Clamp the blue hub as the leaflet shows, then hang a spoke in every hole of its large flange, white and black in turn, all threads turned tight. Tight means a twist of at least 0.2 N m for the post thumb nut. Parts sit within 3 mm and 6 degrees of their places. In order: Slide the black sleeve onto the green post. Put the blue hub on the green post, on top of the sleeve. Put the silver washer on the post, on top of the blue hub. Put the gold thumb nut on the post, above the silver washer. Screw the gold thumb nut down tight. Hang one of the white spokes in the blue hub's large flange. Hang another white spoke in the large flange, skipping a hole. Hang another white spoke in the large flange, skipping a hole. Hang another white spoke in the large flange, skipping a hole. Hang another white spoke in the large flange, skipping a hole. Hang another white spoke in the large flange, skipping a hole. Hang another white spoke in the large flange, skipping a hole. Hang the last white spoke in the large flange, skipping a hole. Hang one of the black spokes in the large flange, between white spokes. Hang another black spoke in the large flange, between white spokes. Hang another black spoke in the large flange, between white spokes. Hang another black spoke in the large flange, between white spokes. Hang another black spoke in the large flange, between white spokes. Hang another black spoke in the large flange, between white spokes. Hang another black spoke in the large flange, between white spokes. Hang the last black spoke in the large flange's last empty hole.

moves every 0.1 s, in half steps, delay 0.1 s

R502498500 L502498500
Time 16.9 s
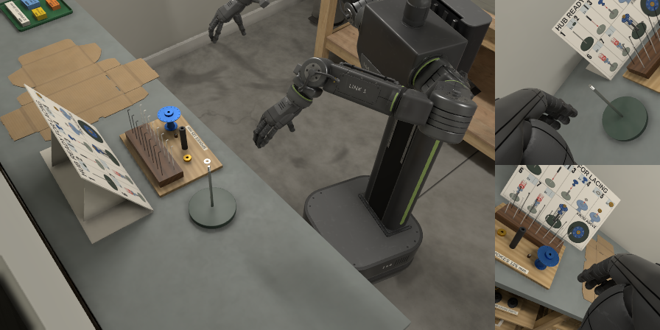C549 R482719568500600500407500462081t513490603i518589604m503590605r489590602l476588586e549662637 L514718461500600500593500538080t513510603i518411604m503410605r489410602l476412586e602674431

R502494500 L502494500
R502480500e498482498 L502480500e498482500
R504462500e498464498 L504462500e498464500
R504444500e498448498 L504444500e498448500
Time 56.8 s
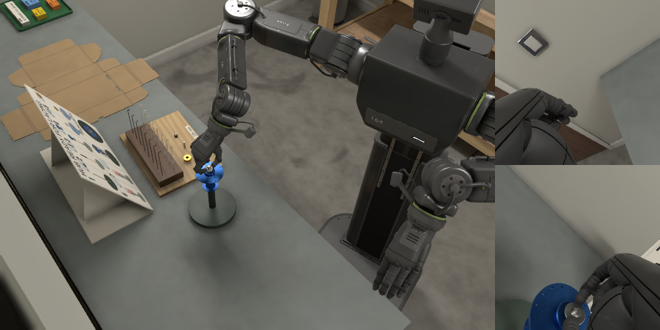C549 R471744453500600500424500436008t515524591i515552592m505537555r491535548l482534544e492688543 L564703358500600500560500580080t513510603i518411604m503410605r489410602l476412586e654658378

Rt499500500i500500501
Rt500499500i500501500
Rt500498500i500502500
Rt500497500i499503500
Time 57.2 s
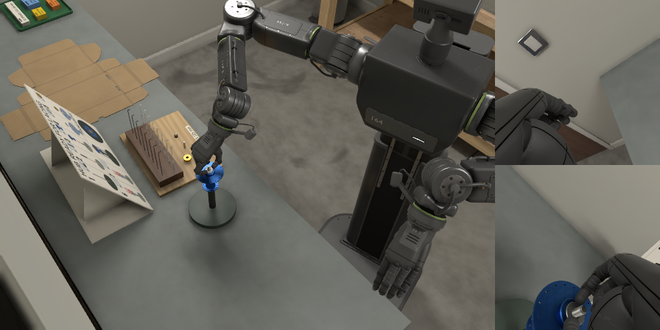C549 R471745453500600500424500436009t514524591i515552592m505537555r491535548l482534544e492688543 L564703358500600500560500580080t513510603i518411604m503410605r489410602l476412586e654658378

R502500500t500496500i499504500
Rt500495500i499509500m500500503r500499502l500500501
Rt500497500i499509500m500500505r500498503l500500503
Rt499499500i499505500m500500505r500498503l500499502
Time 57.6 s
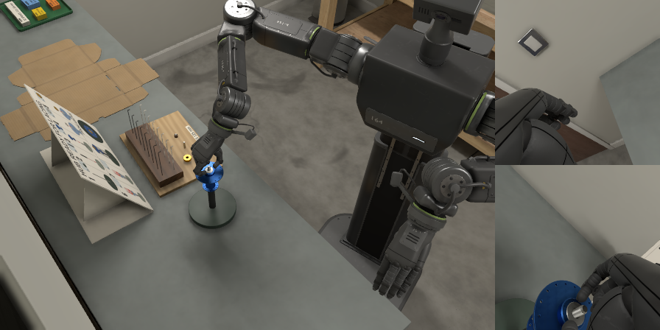C549 R471745453500600500424500436015t514519591i514557592m505537555r491535549l482534544e492688543 L564702358500600500560500580080t513510603i518411604m503410605r489410602l476412586e654658378

R502498502i500501500m500500504r500498503
Ri500499500m500500503r500500502l501499503
Rr500500502
Ri500499500
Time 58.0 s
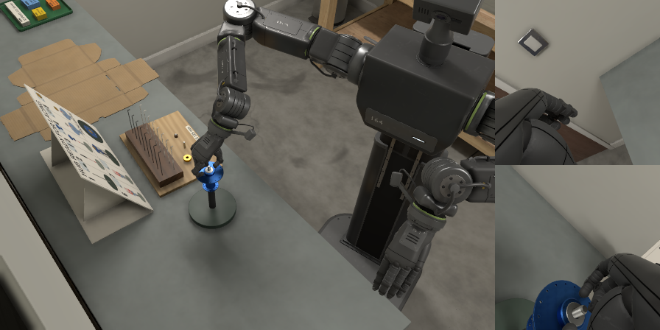C549 R471745453500600500424500436019t514518591i514562592m505537562r492533554l482533549e492688543 L564702358500600500560500580080t513510603i518411604m503410605r489410602l476412586e654658378

Rr500500501l500500501
Rr500500501l500500501
hold
Rr500501501
Rt501498503i500503504m500500504
Rt501491510i501512511m499503519
Rt501480513i503521513m499521536
Rt501477509i503520507m500541536
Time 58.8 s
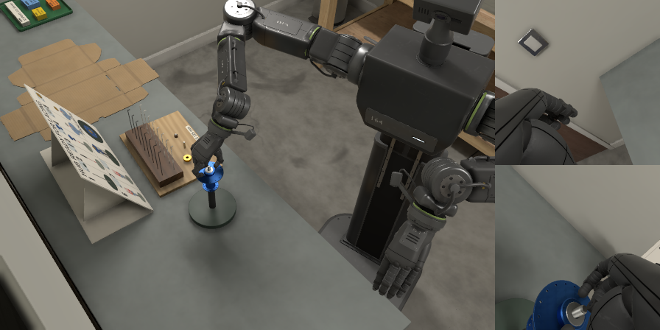C549 R471745453500600500424500436023t514515595i514566597m505536569r492534555l482533550e492688543 L564703358500600500560500580080t513510603i518411604m503410605r489410602l476412586e654658378

Rt498480503i503517502m500548523
Rt500486499i504507499m501532507
Rt498494498i503504499m501520501
Rt499498499m501520500
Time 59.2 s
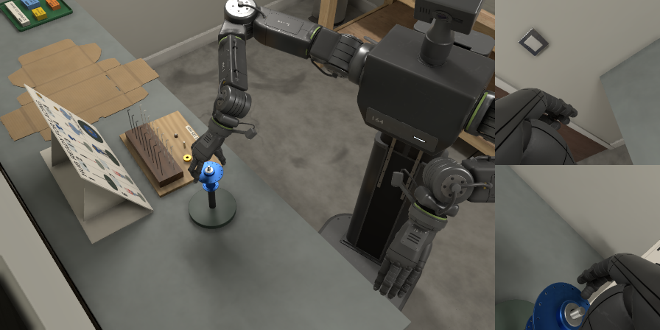C549 R471744453499600499424499435078t514491604i518588605m504575604r492534555l482533550e492687543 L564702358500600500560500580080t513510603i518411604m503410605r489410602l476412586e654658378

Rt499499500i501501500m500508500
Rm500501500
hold
hold
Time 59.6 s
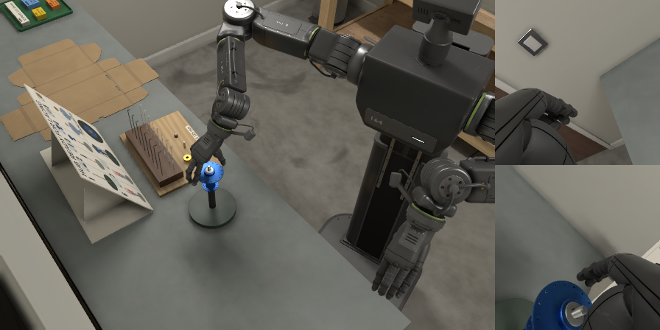C549 R471746453500600500424500436081t513489603i520590604m505592605r492534555l482533550e492688543 L563703358500600500560500580080t513510603i518411604m503410605r489410602l476412586e654658378

R502478500m500499501
R500458502500502500500t500503501i500498501m500496501
R496444514500512500500t500508501i500492501m500490500
R491446532500528500500t500511501i500488501m500488500
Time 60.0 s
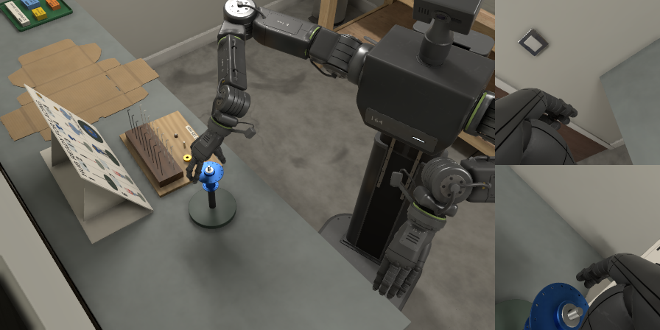C549 R471741453500600500423500436081t513491604i520588605m505588605r492534555l482533550e492688544 L564703358500600500560500580080t513510603i518411604m503410605r489410602l476412586e654658378

R482468551500546500500t500512500i500488500m500488500
R476494563500558500500t500511500i500490500m500488500
R478508553502552500500t500512500i500489500m500488500
R485510537502536502500t500508500i500497500m500497500
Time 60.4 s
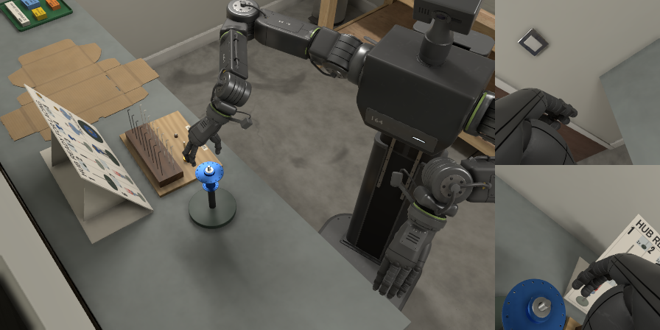C549 R468737461500600499409500458054t513505604i520572606m505572605r492534555l482533550e494692548 L564702358500600500560500580080t513510603i518411604m503410605r489410602l476412586e654658378

R491508524502524502500t501521497i499490499m500491498r500500498l500500499
R493508518502518502500t500503500i500497500m500498500r500500501l500500501
R495508516502516500500t501512498i500492499m500492499r500500499l500500499
R495508516500514500500t500493501i501502500m500501501r500500501l500500501
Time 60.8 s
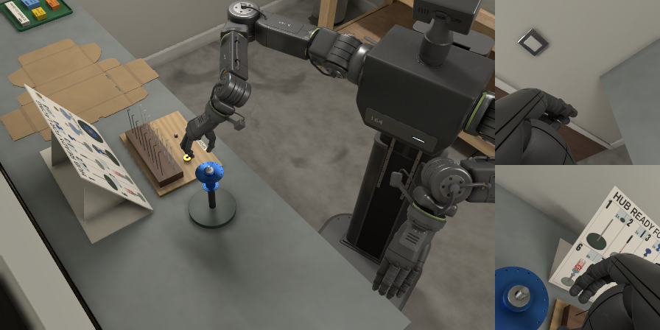C549 R465739465500600500404500472033t513519604i519564605m505565605r492534555l482533550e495693548 L564703358500600500560500580080t513510603i518411604m503410605r489410602l476412586e654658378

R495506516500514500500
R495506516500514500500t499492501e500502500
R495506516500514500500i500501500e500480500 Le498502502
R495508520500516500500e500470500 Le498500500
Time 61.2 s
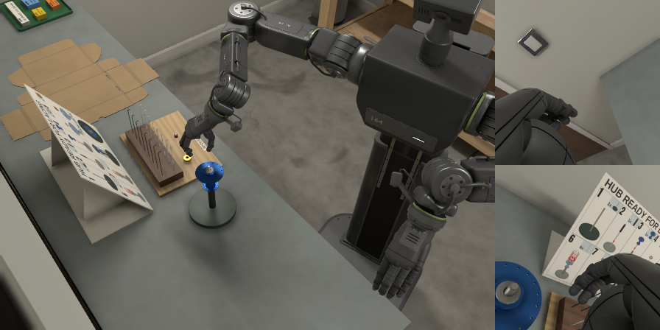C549 R464740467500600500402500479038t513514604i520566605m505565605r492534556l482533550e495694549 L564703358500600500560500580080t513510603i518411604m503410605r489410602l476412586e654658378

R487520538500534500500e502444500
R476536561500554500500e502430494
R469548579500570500500e500428486
R467554583502574500500e497434478
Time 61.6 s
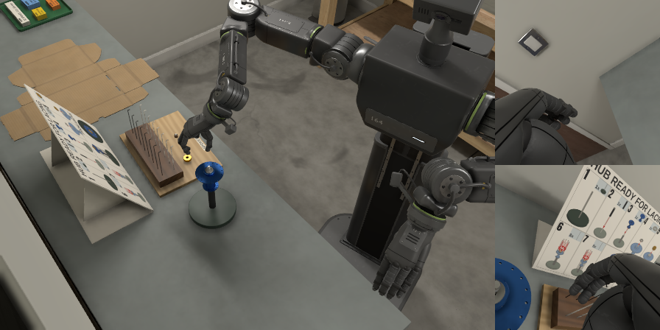C549 R462743472500600499400500496040t512513605i520566605m505565605r492534556l482533550e495687548 L564703358500600500560500580080t513510603i518411604m503410605r489410602l476412586e654658378

R467564583502574500500e491448466
R467572581502574502500e486458453
R467586579502574502500e478472441
R469596577500572502500e472484429
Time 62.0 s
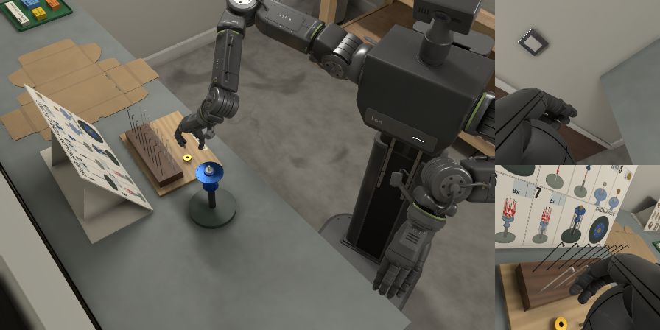C549 R456754485500600500408501538040t512513605i520566605m505565605r492534556l482533550e494677544 L564703358500600500560500580080t513510603i518411604m503410605r489410602l476412586e654658378

R474590565500562500500e472494429
R480572551500550500500e478498439
R489544532500530500500e485502457
hold
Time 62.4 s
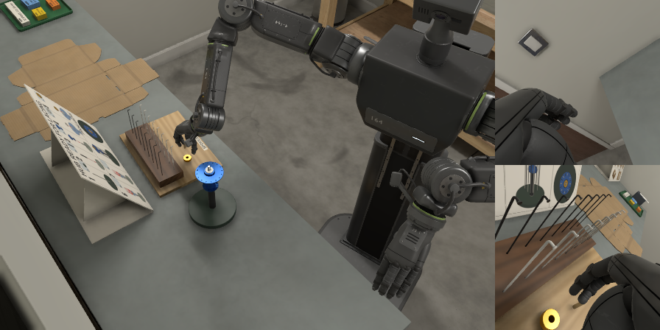C549 R450771498501600500430501572040t512513605i520566605m505565605r492534556l482533550e489675531 L563703358500600500560500580080t513510603i518411604m503410605r489410602l476412586e654658378

hold
R502498502500502502500
R502498502
hold
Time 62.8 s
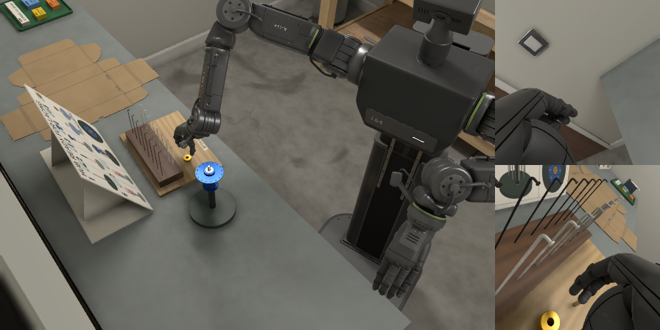C549 R450772499500600500433500574040t512513605i520566605m505565605r492534556l482533550e489675530 L564702358500600500560500580080t513510603i518411604m503410605r489410602l476412586e654658378

hold
R504514502
R506528502
R506544502
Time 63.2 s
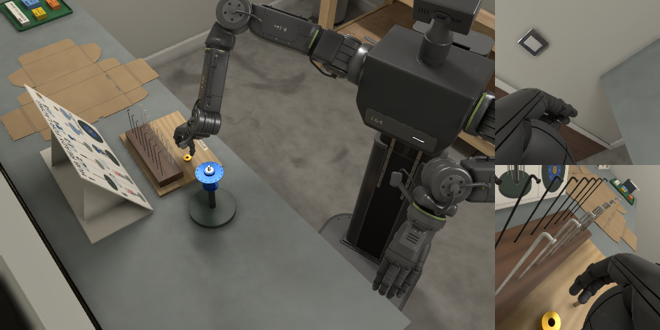C549 R450774499500600500433500574040t512513605i520566605m505565605r492534556l482533550e488677529 L564702358500600500560500580080t513510603i518411604m503410605r489410602l476412586e654658378

R504548502
R504542502
R504532500
hold
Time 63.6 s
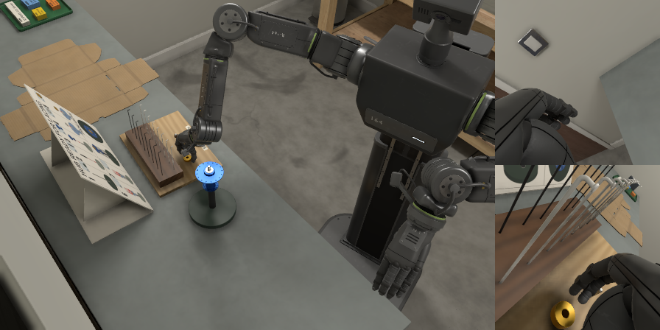C549 R450782499500600500433500574040t512513605i520566605m505565605r492534556l482533550e487680526 L563703358500600500560500580080t513510603i518411604m503410605r489410602l476412586e654658378

hold
hold
R502498502t500504500i500497500m500497500
Rt500506500i500495500m500495500
Rm500495500
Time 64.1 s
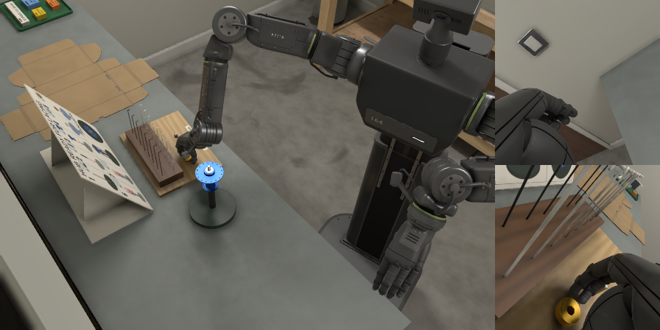C549 R450783499500600500433500574037t512515605i520564605m505564605r492534556l482533550e486681525 L564702358500600500560500580080t513510603i518411604m503410605r489410602l476412586e654658378

Rt500505500i500495500m500495500
Rt500504500i500495500m500495500
Rt500504500m500495500
Rt500504500i500495500m500495500
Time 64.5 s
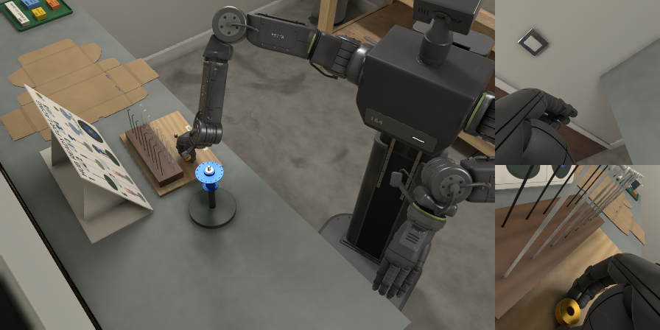C549 R450783499500600500433500574024t513521605i520558605m505557605r492534556l482533550e486681525 L564703358500600500560500580080t513510603i518411604m503410605r489410602l476412586e654658378

Rt500505500i500495500m500495500
Rt500499500i499500500m500495500
Rt500503499i499498499m500499499
Rt501510497i499496498m500497498r500500499l500500499
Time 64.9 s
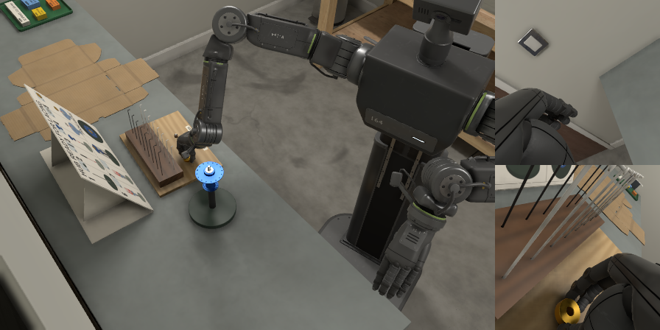C549 R450783499500600500433500574021t512521605i520556606m505552606r492534556l482533550e486681525 L564702358500600500560500580080t513510603i518411604m503410605r489410602l476412586e654658378

Rt501515496i500493499m500496498r500500497l501500498
hold
Ri499492498l501500498
Rm500494498r500500498l501500498
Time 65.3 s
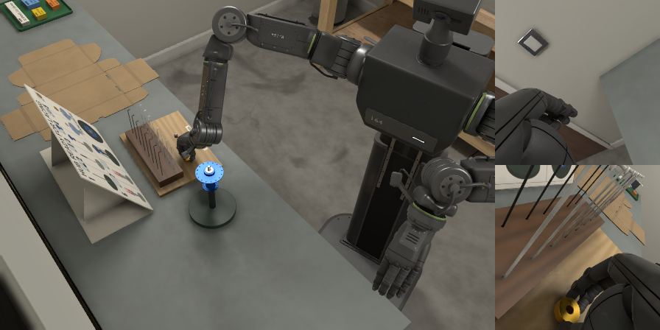C549 R450783499500600500433500574017t512525604i521556606m505552605r492534553l483533548e486681525 L564703358500600500560500580080t513510603i518411604m503410605r489410602l476412586e654658378

Rt502512497r500500498
Rm500495498r500500498l500500498
hold
Rr500500498l500500498
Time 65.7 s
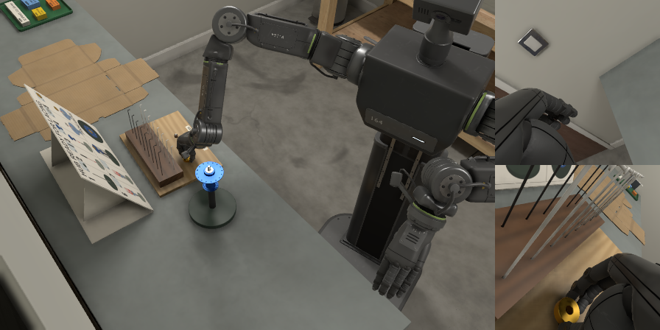C549 R450783499500600500433500574017t513524604i520555605m505551605r492534551l483533547e486681525 L564703358500600500560500580080t513510603i518411604m503410605r489410602l476412586e654658378

R502492500
R502480500
R504460498500496500500t501513496r500501498l500501499
R506440492500490500500
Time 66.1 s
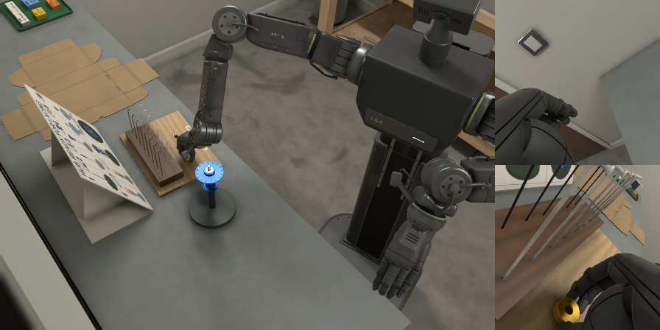C549 R450781499500600500433500574017t513524604i520555605m506551605r492533549l482533545e487680527 L564703358500600500560500580080t513510603i518411604m503410605r489410602l476412586e654658378

R513418476500476500500e519454531
R522396457500458500500t502514496i499491498r499501499l500501499e525436525
R528382439502442500500e529424519
R534380429502432500500e535416517
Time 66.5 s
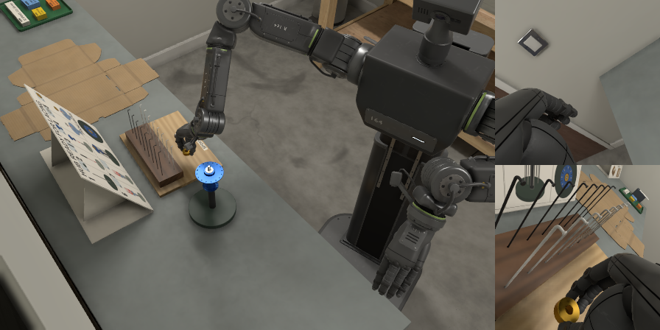C549 R452767494500600499422500562017t513524604i520555605m506551605r492535548l482534543e491670532 L564702358500600500560500580080t513510603i518411604m503410605r489410602l476412586e654658378

R535390425502426500500i498491497r500501499e536422511
R535406425500424500500e534434507
R535424423500424500500e528448505
R537438423500424500500e524460503
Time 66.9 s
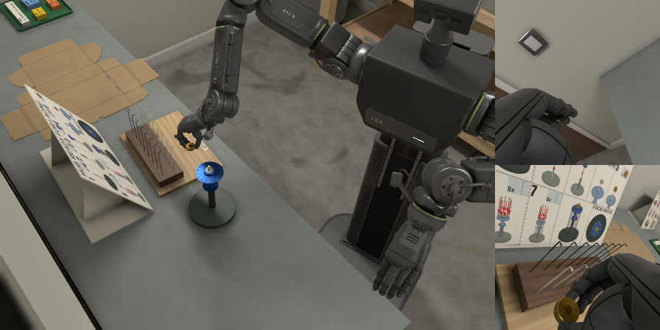C549 R458750481500600500403500525017t513524604i520555605m506551605r491536547l482535543e497659534 L564703358500600500560500580080t513510603i518411604m503410605r489410602l476412586e654658378

R537446421500422500500e520468501
R537448421500422500500e518470499
R535448421500422500500e516472495
R537448421500422500500e514472488
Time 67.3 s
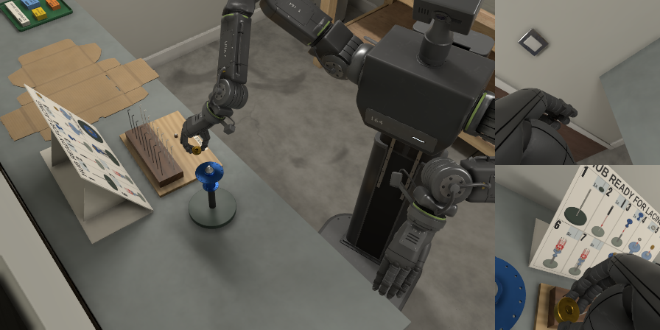C549 R463741468500600501402500480017t513524604i520555605m506551605r491536547l482535543e500653534 L564703358500600500560500580080t513510603i518411604m503410605r489410602l476412586e654658378

R535452423498426500500e513472484
R530456431498434500500
R522466449498450500500
R513480470498470500500
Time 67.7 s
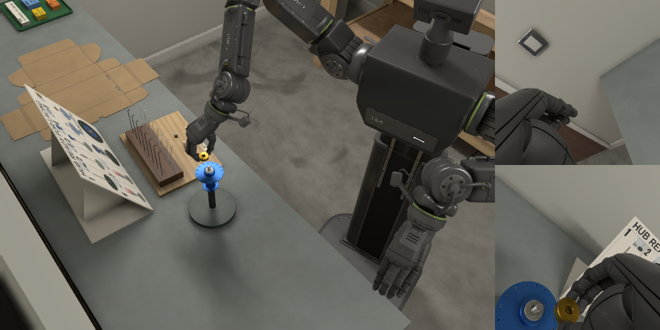C549 R468734457499600501416500446017t513524604i520555605m506551605r491536547l482535543e502649532 L564702358500600500560500580080t513510603i518411604m503410605r489410602l476412586e654658378

hold
hold
hold
hold
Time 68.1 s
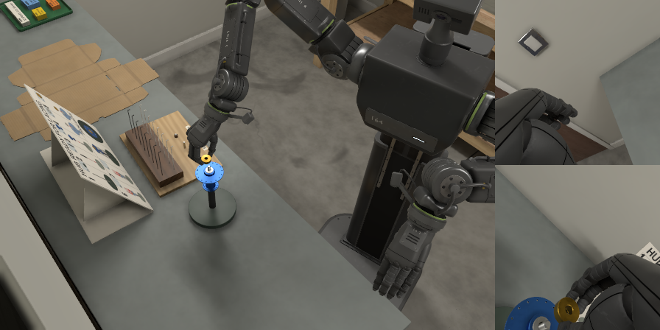C549 R469731453499600500424500435017t513524604i520555605m506551605r491536547l482535543e503648531 L564703358500600500560500580080t513510603i518411604m503410605r489410602l476412586e654658378

R508510502
R512522504
R512528506
R510526506
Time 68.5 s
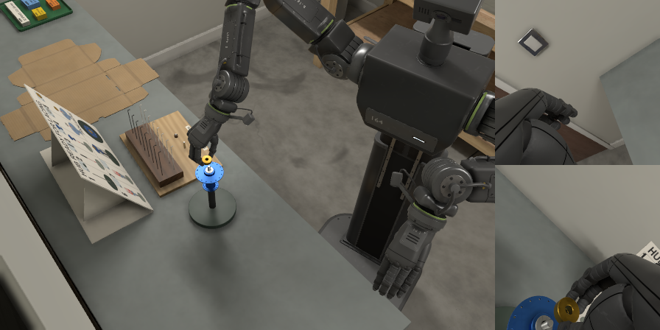C549 R470734453499600500424499435017t513524604i520555605m506551605r491536547l482535543e501650531 L564703358500600500560500580080t513510603i518411604m503410605r489410602l476412586e654658378

R506520504
R504514502
R504510502
R504510502
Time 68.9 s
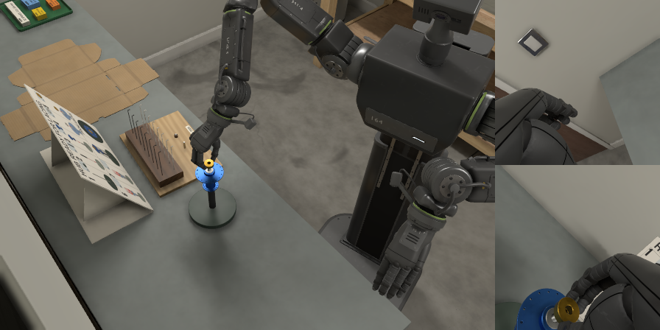C549 R471737454499600500424499435017t513524604i520555605m506551605r491536547l482535543e500652532 L564703358500600500560500580080t513510603i518411604m503410605r489410602l476412586e654658378

hold
hold
hold
hold
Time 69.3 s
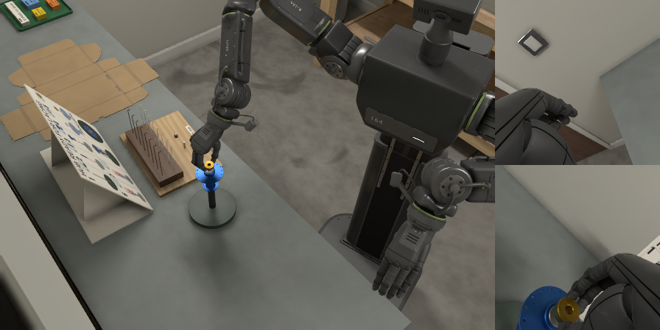C549 R471739454500600500424500435017t513524604i520555605m506551605r491536547l482535543e499653532 L564703358500600500560500580080t513510603i518411604m503410605r489410602l476412586e654658378

R502500502
R502504502
hold
R502502502
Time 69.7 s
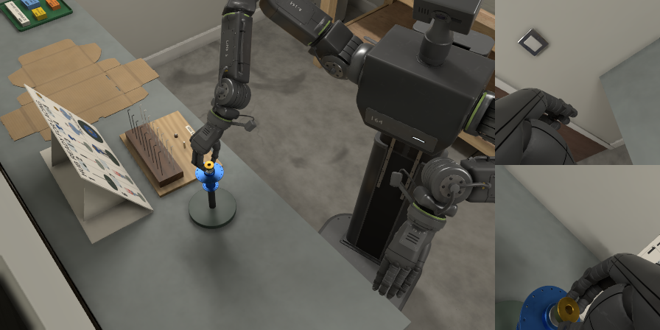C549 R471739454499600500424500435017t513524604i520555605m506552605r491536547l482535543e499654532 L564703358500600500560500580080t513510603i518411604m503410605r489410602l476412586e654658378

hold
hold
R502498502500506500500t500511497i499493498m500497499
R502498502500514500500t500504499i500498499m500499499
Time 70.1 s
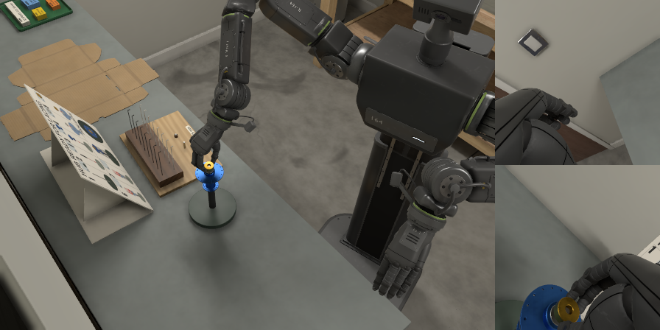C549 R471739454499600500423500436017t513524604i520555605m506552605r491536547l482535543e499654532 L564703358500600500560500580080t513510603i518411604m503410605r489410602l476412586e654658378

R504498502500534500500t500499500i500501500m500501500e495500478
R504498500500556500500t500499500i500501500m500501500
R502500500500580500500t500499500
R502498500500594500500e491482416
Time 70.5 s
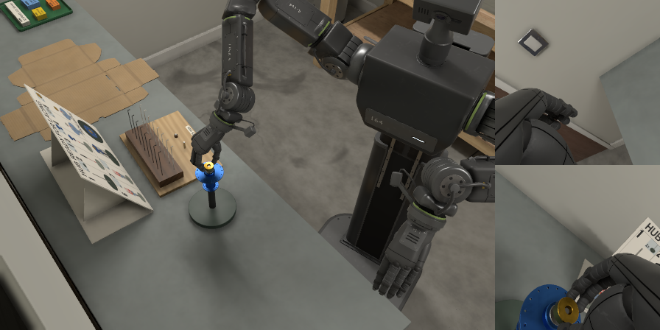C549 R471739454500600500408500460021t512522604i520557605m506553605r491536547l482535543e497654527 L564702358500600500560500580080t513510603i518411604m503410605r489410602l476412586e654658378

R502498500500596500500
R504498500500590500500i500499500
R504498498500574500500t503502500
R504500500500556502500t503500500i500502500m500503500
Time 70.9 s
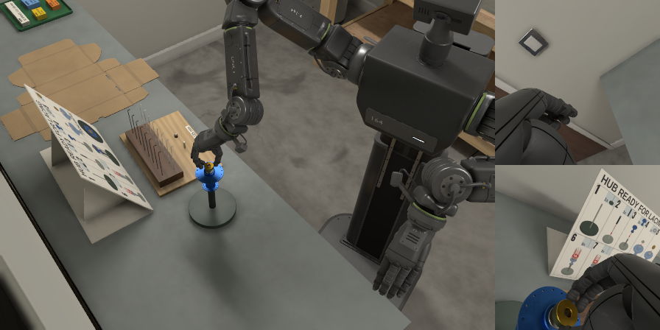C549 R471739454500600500401500511022t512520605i520556605m506553605r491536547l482535543e497651513 L564703358500600500560500580080t513510603i518411604m503410605r489410602l476412586e654658378

R502500500500528502500t502498499i500504500m500507500r500500502l500500501
R500498502500498500500t502497499r500499503l500498505
R500498502500460500500r500498506
R500498504500424500500t500499500l500499502
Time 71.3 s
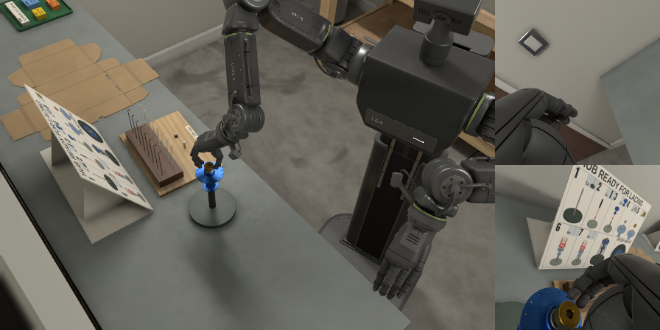C549 R471739454500600500401500516030t514518604i520560605m506560605r492534550l482533547e497651512 L564703358500600500560500580080t513510603i518411604m503410605r489410602l476412586e654658378

R502498504500392500500r500500503l501500501e501520600
R502498504500370500500t499500501r500500502l501500501
R504500502500356500500r500500502l501499502e517512595
R506502502500356500500t499501500l500500501
